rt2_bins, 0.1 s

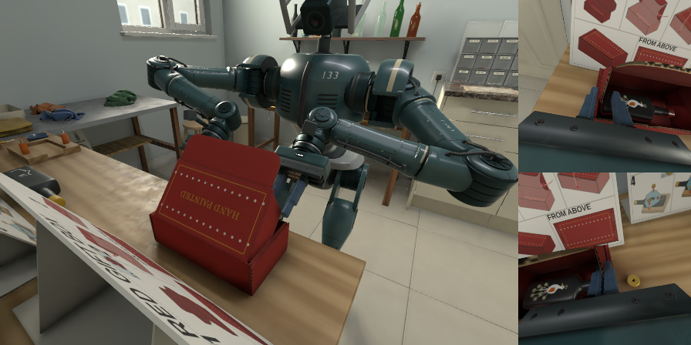R 515 -119 870, 82 0 -57, 0 -100 -1, 2. L 489 113 882, 83 -2 -56, -3 -100 0, 26. Base. Camera 840 294 1155, -75 -48 -45, -54 84 1

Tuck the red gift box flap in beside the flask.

0 128 128 128 128 128 128 254 120 133 137 130 143 126 185 128 128 128
